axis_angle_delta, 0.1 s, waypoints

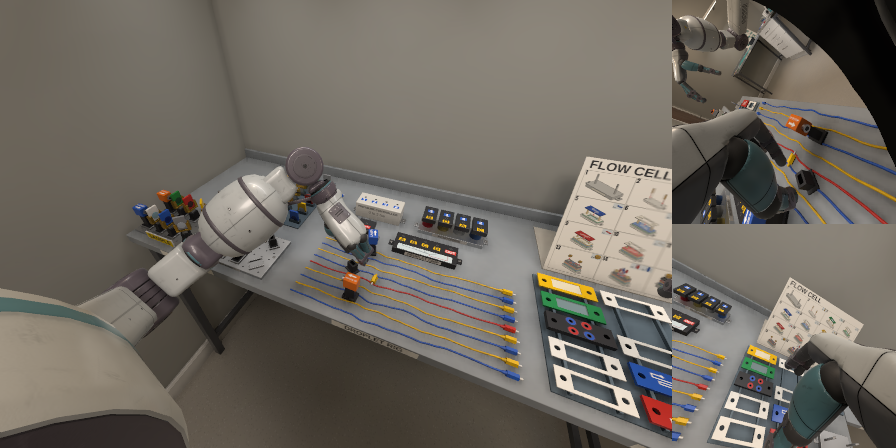R 630 -230 221, 0 0 -100, 100 0 0, 119, tips 21 -14 152, 30 130 154, 6 130 155. L 607 287 66, 32 -11 -94, 26 97 -2, 20, tips 21 -30 153, 23 -86 155, 9 -54 93. Base. Head 36 40. Camera 199 49 560, 62 45 -64, 59 -81 0

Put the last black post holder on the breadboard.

right position: -0.1 0.0 0.1; rotation: 0.17 -0.98 0.14 0.1
left position: 0.0 -0.1 -0.4; rotation: -0.67 -0.25 -0.70 0.2; gripper: 2.0; thumb: 0.0 -0.1 0.0; index: 0.0 0.0 0.0; middle: 0.0 0.0 0.0
base: 0.0 0.0 0.0
head: -0.4 0.0
